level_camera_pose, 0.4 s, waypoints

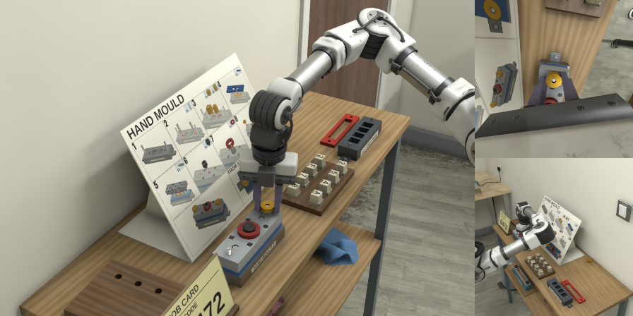R 57 815 1067, 0 100 0, 99 0 -17, 29. Camera 894, 0 55 84, 100 1 0
R514704517500600500599500483029

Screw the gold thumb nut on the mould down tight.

R514704517500600500599500484044
